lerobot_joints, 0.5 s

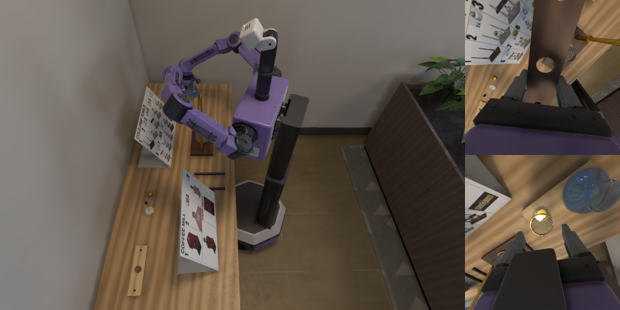R joints 106 37 43 74 -45 -70 45, 589 -308 885, 0 0 -100, -3 -100 0, 76. L joints 126 11 58 89 -27 -85 -138, 487 5 1066, 0 1 -100, -70 -71 0, 57. Torso joints 790. Base. Camera -127 950 2109, 18 -58 -80, -94 -34 4
{"right_j1.pos": 106.3, "right_j2.pos": 37.2, "right_j3.pos": 42.6, "right_j4.pos": 74.3, "right_j5.pos": -44.9, "right_j6.pos": -69.7, "right_j7.pos": 45.3, "right_grip.pos": 81, "left_j1.pos": 126.1, "left_j2.pos": 10.9, "left_j3.pos": 58.4, "left_j4.pos": 89.0, "left_j5.pos": -27.2, "left_j6.pos": -85.4, "left_j7.pos": -138.2, "left_grip.pos": 61, "t1.pos": 790.3, "forward.pos": 0.0, "left.pos": 0.0, "turn_left.pos": 0.0}

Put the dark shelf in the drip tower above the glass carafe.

{"right_j1.pos": 106.3, "right_j2.pos": 37.2, "right_j3.pos": 42.6, "right_j4.pos": 74.3, "right_j5.pos": -44.9, "right_j6.pos": -69.7, "right_j7.pos": 45.3, "right_grip.pos": 81, "left_j1.pos": 120.2, "left_j2.pos": -4.0, "left_j3.pos": 66.1, "left_j4.pos": 70.3, "left_j5.pos": -23.7, "left_j6.pos": -94.8, "left_j7.pos": -153.2, "left_grip.pos": 49, "t1.pos": 790.4, "forward.pos": 0.1, "left.pos": 0.0, "turn_left.pos": 0.0}
